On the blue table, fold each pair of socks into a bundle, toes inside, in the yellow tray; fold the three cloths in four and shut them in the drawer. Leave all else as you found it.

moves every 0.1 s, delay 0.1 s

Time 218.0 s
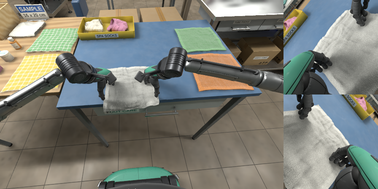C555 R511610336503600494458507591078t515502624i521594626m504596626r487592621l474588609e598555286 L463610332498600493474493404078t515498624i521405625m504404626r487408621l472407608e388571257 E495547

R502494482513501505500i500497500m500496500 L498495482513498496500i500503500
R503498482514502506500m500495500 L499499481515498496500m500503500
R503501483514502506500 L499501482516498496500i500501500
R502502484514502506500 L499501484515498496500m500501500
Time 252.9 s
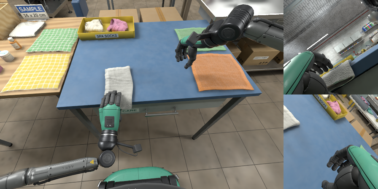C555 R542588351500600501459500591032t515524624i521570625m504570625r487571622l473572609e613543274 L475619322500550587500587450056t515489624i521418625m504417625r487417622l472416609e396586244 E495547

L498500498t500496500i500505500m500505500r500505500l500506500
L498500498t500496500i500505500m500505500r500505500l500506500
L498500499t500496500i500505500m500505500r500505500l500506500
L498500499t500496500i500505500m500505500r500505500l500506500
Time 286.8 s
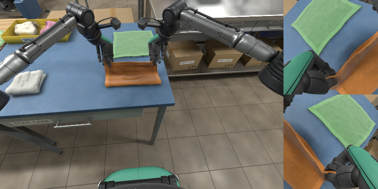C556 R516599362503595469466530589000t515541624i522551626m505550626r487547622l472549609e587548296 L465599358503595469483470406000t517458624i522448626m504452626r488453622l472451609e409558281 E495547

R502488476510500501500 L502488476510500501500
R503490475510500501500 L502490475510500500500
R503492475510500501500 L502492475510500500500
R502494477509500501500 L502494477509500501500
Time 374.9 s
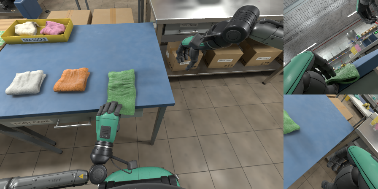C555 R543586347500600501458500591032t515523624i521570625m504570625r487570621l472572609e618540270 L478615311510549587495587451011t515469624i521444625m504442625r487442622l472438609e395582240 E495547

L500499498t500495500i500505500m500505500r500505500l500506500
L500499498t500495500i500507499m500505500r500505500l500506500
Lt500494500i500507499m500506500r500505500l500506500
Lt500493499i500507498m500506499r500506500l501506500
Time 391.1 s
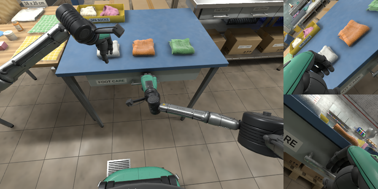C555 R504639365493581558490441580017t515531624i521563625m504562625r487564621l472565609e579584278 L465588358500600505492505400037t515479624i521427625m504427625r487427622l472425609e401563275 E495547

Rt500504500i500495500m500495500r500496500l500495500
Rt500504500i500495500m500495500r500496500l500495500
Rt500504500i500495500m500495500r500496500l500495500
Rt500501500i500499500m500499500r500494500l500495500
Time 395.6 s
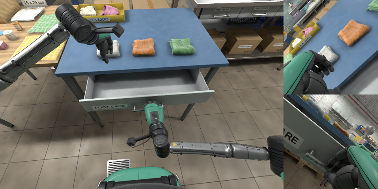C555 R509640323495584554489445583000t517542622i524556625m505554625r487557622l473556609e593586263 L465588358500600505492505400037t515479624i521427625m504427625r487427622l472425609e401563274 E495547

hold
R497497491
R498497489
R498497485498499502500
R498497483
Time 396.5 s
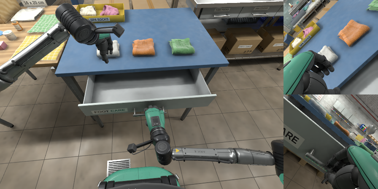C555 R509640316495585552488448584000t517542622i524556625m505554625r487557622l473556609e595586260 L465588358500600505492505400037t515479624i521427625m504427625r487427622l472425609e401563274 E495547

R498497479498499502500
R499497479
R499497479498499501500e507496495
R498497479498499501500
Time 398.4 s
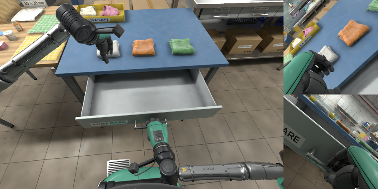C555 R510640302493588548486452586004t517541623i525561626m504558626r487559624l473558610e598585256 L465588358500600505492505400037t515479624i521427625m504427625r487427622l472425609e401563275 E495547

Rt500498500i500499499m500500499r501501499l500502500
Rt499491501i498505499m500507499r500509499l500507499
Rt499490501i498505499m500507498r501506499l501508499
Rt499491501i496504499m500506498r501505498l500508500
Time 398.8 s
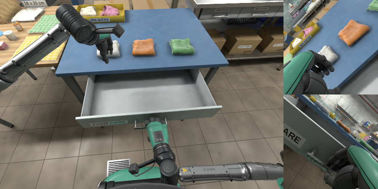C555 R510640301493588548486452587018t516533623i524567625m504566625r487567622l473565609e599585256 L465588358500600505492505400037t515479624i521427625m504427625r487427622l472425609e401563275 E495547

Ri496502500m500503499r500500499l500504500
Ri498500500m500500501r500499500l499501500
R500501502i500498501m500498501
R500501503i501497500r500499500
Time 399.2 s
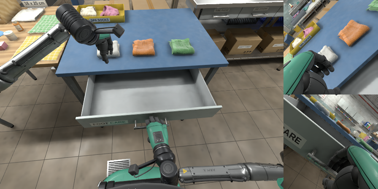C555 R510640301493588548486452586024t515529624i521568625m504567625r488567622l472568609e599585256 L465588358500600505492505400037t515479624i521427625m504427625r487427622l472425609e401563275 E495547

hold
hold
R499501502
hold
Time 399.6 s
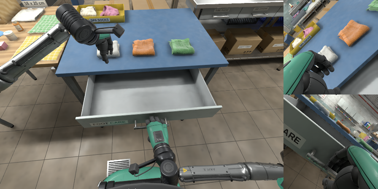C555 R510640302493588548486452586022t515528624i521566625m504566625r488567622l472568609e599585256 L465588358500600505492505400037t515479624i521427625m504427625r487427622l472425609e401563275 E495547

hold
hold
R507485509498500500500t500493500i500506500m500506500r500506500l500507500 L497501504t500506500i500494500m500494500r500493500l500494500
R515471518496500499500t500487500i500512500m500512500r500512500l500512500 L496501507t500509500i500491500m500490500r500490500l500490500
R518465523495501499500t500484500i500515500m500513500r500512500l501512500e523472509 L496501509t500508500i500492500m500492500
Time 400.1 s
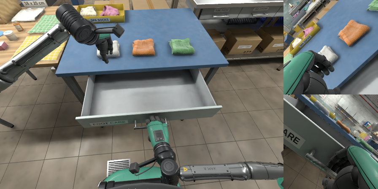C555 R513634304493589545486455588031t515522624i521572625m505565624r488570621l472575609e603582257 L465588360500600505492505400047t515484624i521422625m504422625r487421622l472419609e402563276 E495547

R519463531496502499500m499517501e522470511 L496502511
R519464534496501499500i500506500m499519501r500512501l500505500e521468509 L496504512
R519467534495501499500i500508500m499520501r499513500l500504500e520468507 L495504512
R519470533494501499500i500509501m500512501r500507500e518469506 L495503512
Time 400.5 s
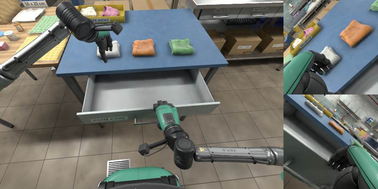C555 R521621314494591541487458590054t515511624i521579625m504581625r488581622l473583609e610570261 L464588363501600505492505400055t515488624i521418625m504418625r487418622l472415609e403562277 E495547

R518471530494500499500i500502500m500500501r500501500l500501500 L495503511
R518471530494500499500m500495500r500497500 L496503510
R518472531495501499500i500499500m500495500 L495503511500499500500
R518475533495501499500 L495504513
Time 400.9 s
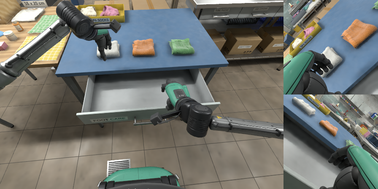C555 R530607328496595532487468594058t515511624i521583625m504584625r488583621l473585609e615559264 L462589368500600505492505400055t515488624i521418625m504418625r487418622l472415609e404562278 E495547

R518477535494501499500 L495504513
R519479537494501499500 L495505513
R518481538494500499500 L495505513499500500500
R518485539495500500500 L495505514
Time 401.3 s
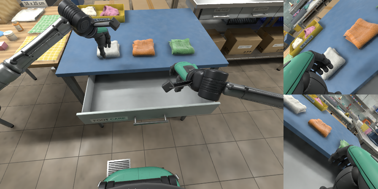C555 R537599341497597525488475596057t515511624i521583625m504583625r487583621l473585609e616552266 L460591372500600505492505400055t515488624i521418625m504418625r487418622l472415609e407561280 E495547

R518488540495500500500 L495505515
R518492541494501499500e496492512 L495506515500499500500
R517494542494501499500 L495506515
R517497543494500499500 L495508515499499500500
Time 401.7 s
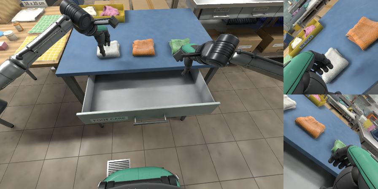C555 R546593360498599515488485598057t515511624i521583625m504583625r487583621l473585609e613550272 L458593379500600504493504400055t515488624i521418625m504418625r487418622l472415609e410561282 E495547

R517500544495500499500 L495509515
R515502544495500499500 L496510515499500500500
R514504544495500499500 L495512515499500500500
R513506544495500499500 L495514515498499500500
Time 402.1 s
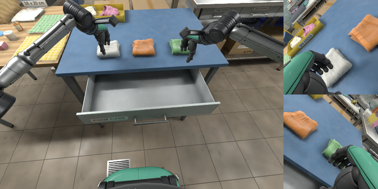C555 R553594378499600506487494599057t515511624i521583625m504583625r487583621l473585609e605551282 L457597385500600502494502400055t515488624i521418625m504418625r487418622l472415609e415560285 E495547

R512508544496501499500 L495515515498499500500
R510508539497501499500 L496513514
R508508532497500499500 L497511512499500500500
R506507524498500499500 L498508508
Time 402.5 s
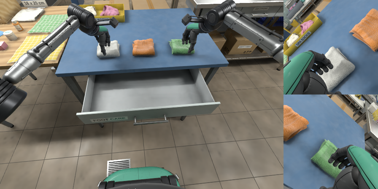C555 R558596392499600500488500599057t515511624i521583625m504583625r487583621l473585609e593551292 L455601389500600499494499400055t515488624i521418625m504418625r487418622l472415609e421559288 E495547

R503506517499500499500 L498506506499499500500
R501504509
hold
hold
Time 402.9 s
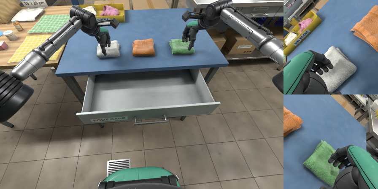C555 R559598398500600498487502599057t515511624i521583625m504583625r487583621l473585609e588551295 L455603391500600498495498400055t515488624i521418625m504418625r487418622l472415609e423558289 E495547

hold
hold
hold
L498502502
L498503502
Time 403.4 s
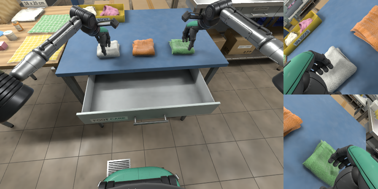C555 R559598398500600498487502599057t515511624i521583625m504583625r487583621l473585609e589551295 L455603391500600498495498400055t515488624i521418625m504418625r487418622l472415609e423558289 E495547

L498502502
hold
hold
hold
L499504501
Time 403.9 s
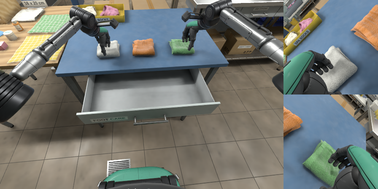C555 R559598398500600498487502599057t515511624i521583625m504583625r487583621l473585609e589551295 L455604391500600498495498400055t515488624i521418625m504418625r487418622l472415609e423558289 E495547

L499506500
L499509500500499500500
L499510500
L500512499500499500500
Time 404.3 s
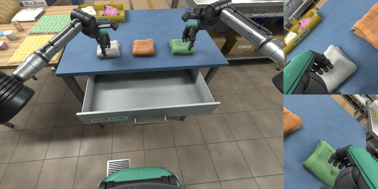C555 R559598398500600498487502599057t515511624i521583625m504583625r487583621l473585609e589551295 L455607391500600498496498400055t515488624i521418625m504418625r487418622l472415609e423559289 E495547

L500513499500499500500
L499513500500499500500
L499510500500499500500
L500508500
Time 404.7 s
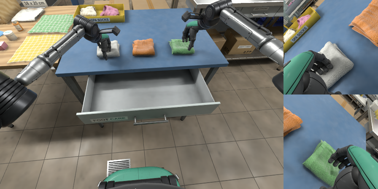C555 R559598398500600498487502599057t515511624i521583625m504583625r487583621l473585609e589551295 L455611391500600499498499400055t515488624i521418625m504418625r487418622l472415609e423561288 E495547

L499507500500499500500
R499502501
hold
hold
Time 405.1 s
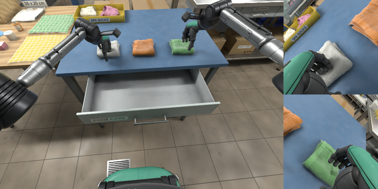C555 R559598398500600498487502599057t515511624i521583625m504583625r487583621l473585609e589551295 L455612391500600499499499400056t515488624i521418625m504417625r487417622l472415609e423562288 E495547

hold
L499504497m501500500r501499500
L500504493i500500501
L500503489e489502495
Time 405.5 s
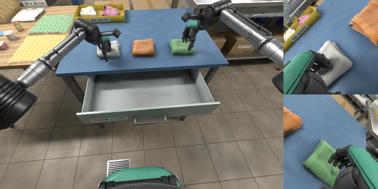C555 R559598398500600498487502599057t515511624i521583625m504583625r487583621l473585609e589551295 L455612389500600500499500400057t515489624i521416626m504417625r488417622l472415609e422563287 E495547

L500503486
L500504483m500501500
L501505480
L501504480500500499500i501502499r499501500
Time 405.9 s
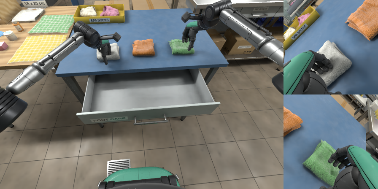C555 R559599398500600498487502599057t515511624i521583625m504583625r487583621l473585609e588551295 L456612381500600500499500400057t515489624i521417626m505417625r488416622l472415609e415565283 E495547

L500505480502500499500
L500506480504500500500m499502500
L500506480507500500500
L500507483509500500500
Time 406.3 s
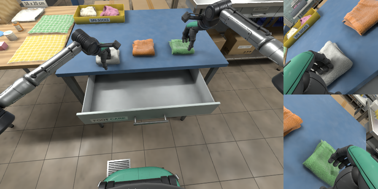C555 R559599398500600498487502599057t515511624i521583625m504583625r487583621l473585609e588551295 L456612374500600508499508400056t515489624i522418625m504418625r487417622l472415609e407569276 E495547

L500508487511500499500i499501500
L500508490512500499500
L500508492512500499500
L500508493513500500500
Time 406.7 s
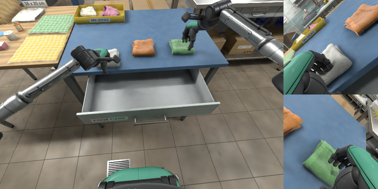C555 R559598398500600498487502599057t515511624i521583625m504583625r487583621l473585609e589551295 L457614370500597526499526403056t515489624i521417625m504418625r487417622l472415609e402574267 E495547

L500508493513500500500
L500508493513501499500
L500508493512501499500i500502501e497511484
L500508493512500499500m501501501r501501500e499511484
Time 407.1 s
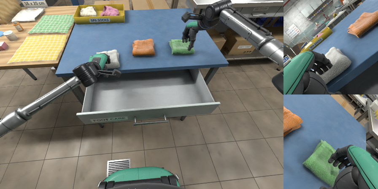C555 R559598398500600498487502599057t515511624i521583625m504583625r487583621l473585609e589551295 L457616368501589546498546411056t515489624i521417626m503417625r487417622l472415609e400578260 E495547

L500508493513500499500e502513483
L499508494513500500500m501502500e504515482
L500508494513500500500e506516482
L500508493513500499500e508516482
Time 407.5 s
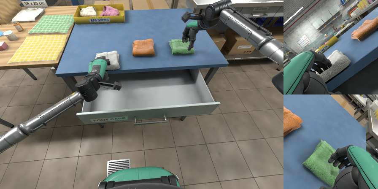C555 R559598398500600498487502599057t515511624i521583625m504583625r487583621l473585609e589551295 L457617366501579561498561421057t515489624i521417626m504417626r488417622l472415609e401584252 E495547

L500508493513500499500i501503499e509515483
L500507494512500499500
L500507495510500500500m500502499r499500500
L500506496507500500500
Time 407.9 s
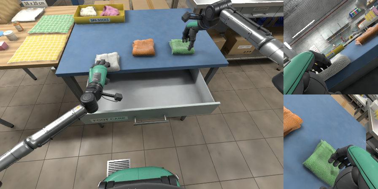C555 R559598398500600498487502599057t515511624i521583625m504583625r487583621l473585609e589551295 L458619363501567574499574433056t515489624i522418625m505417625r488417622l472415609e404589246 E495547

L500505497504500499500
L499504499502500500500m499502500
Li499503500
hold
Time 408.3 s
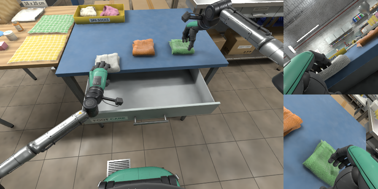C555 R559598398500600498487502599057t515511624i521583625m504583625r487583621l473585609e588551295 L458619362501564577498577436056t515489624i521418625m504417625r487417622l472415609e405590244 E495547

hold
L499502501t500495500i500506500m500506500r500505500l500505500
L499501502i500505500m500505500
L499500502t500495500i500505500m500505500r500505500l500505500
L499500502t500496500i500505500m500505500r500505500l500505500
L498500502t500496500i500505500m500505500r500505500l500505500
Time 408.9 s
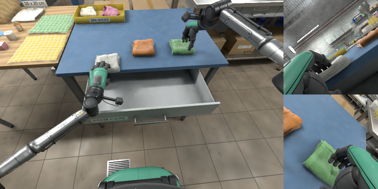C555 R559598398500600498487502599057t515511624i521583625m504583625r487583621l473585609e589551295 L458618363501564577499577436046t515483624i521422625m504422625r487422622l472422609e405590245 E495547

L498500502t500496500i500505500m500505500r500505500l500505500
L499500502t500496500i500505500m500506500r500506500l500505500
L499500502t500496500i500505500m500506500r500506500l500505500
L499500502t500496500i500505500m500506500r501506500l500505500
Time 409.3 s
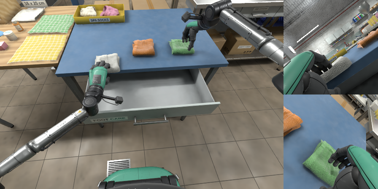C555 R559598398500600498487502599057t515511624i521583625m504583625r487583621l473585609e589551295 L458617363501564577499577436037t515478624i521426626m504427626r487428622l472429609e405590245 E495547

L499500502t500496500i500506500m500506499r501506499l500505500
L499500502t500496500i500506500m500506499r500506499l501505500
L499500502t500496500i500506500m500506500r500506500l501505500
L498500503t500496500i500507500m500506500r500505500l500505500
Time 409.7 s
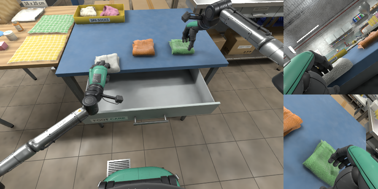C555 R559598398500600498487502599057t515511624i521583625m504583625r487583621l473585609e589551295 L458616364501564577499577436027t515473624i521431626m504432626r487433622l473435609e405590245 E495547

L498500503t500496500i500507500m500506500r500506500l500505500
L499500502t500495500i500508499m500507499r500506499l500505500
L499500502t500496500i500508499m500507499r500506499l500505500
L499500502t500495500i500508499m501507499r500506500l500505500
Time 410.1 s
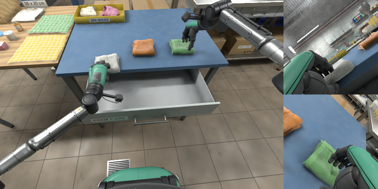C555 R559598398500600498487502599057t515511624i521583625m504583625r487583621l473585609e588551295 L458615364501564577498577436017t515469625i521437626m503437626r487438622l472441609e404590246 E495547

L498500502t500495500i500507500m501506500r500505500l500505500
Lt500494499i500508499m500507499r500506500l500505500
Lt499493499i500509499m500507499r500507499l500506500
Lt499497499i500505498m500508498r500507499
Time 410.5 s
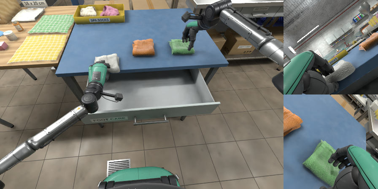C555 R559598398500600498487502599057t515511624i521583625m504583625r487583621l473585609e589551295 L458614365501564577498577436011t516467625i522441627m504442627r487444622l472447609e404589246 E495547

Lt500490497i499509497m501505498r501507499l501502500
R498501501 Lt502475491i498517494m501509496r501506499
L499504501t504462482i498524490m501512493
R499501501 Lt505460479i498526488m501514493r501508496
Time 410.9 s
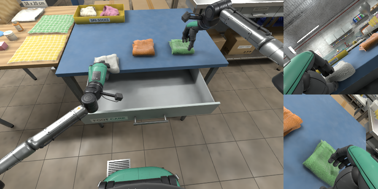C555 R559598398500600498487502599057t515511624i521583625m504583625r487583621l473585609e589551295 L458614365501564577498577436006t515464624i521443627m504443627r487448623l473450609e404589246 E495547

hold
hold
Ll500501500
Li498527488
L499503499
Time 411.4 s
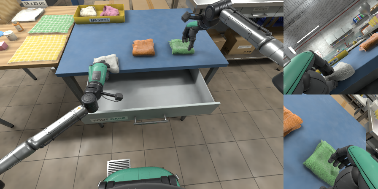C555 R559598398500600498487502599057t515511624i521583625m504583625r487583621l473585609e589551295 L458614365501564577498577436004t516463624i521443627m505444626r487450621l473451610e404589246 E495547

L500500497500500499500m500514493
L500496494
L501493491
L502493488501500500500r501503499
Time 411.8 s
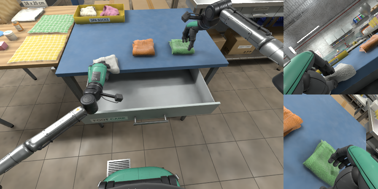C555 R559598398500600498487502599057t515511624i521583625m504583625r487583621l473585609e589551295 L459612362501564577499577436004t516463624i522443627m505444626r487453620l473451609e403589244 E495547

L504495486
L504497484500499500500
L504498483e496500493
L504500483e496499493
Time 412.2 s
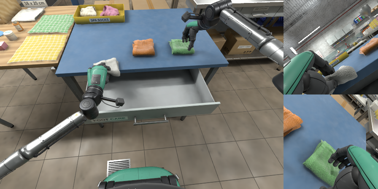C555 R559598398500600498487502599057t515511624i521583625m504583625r487583621l473585609e589551295 L461610354501563577499577437004t516463624i522443627m505444626r488454620l473451609e401589240 E495547

L504500484
L505501484
L505501484499499500500
L504501486
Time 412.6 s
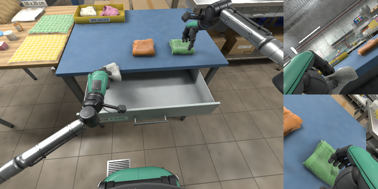C555 R559598398500600498487502599057t515511624i521583625m504583625r487583621l473585609e589551295 L463609347500564577499577436004t516463624i522443627m505444626r488454620l473451609e400589237 E495547

L503501488
L502501491499500499500
L501501494
L500501498500499500500
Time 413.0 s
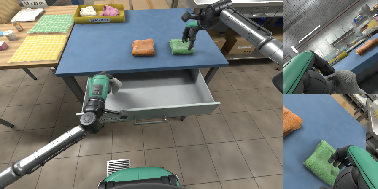C555 R559598398500600498487502599057t515511624i521583625m504583625r487583621l473585609e589551295 L465609343500564577500577436004t516463624i522443627m505444626r488454620l473451609e400589234 E495547

hold
hold
hold
hold
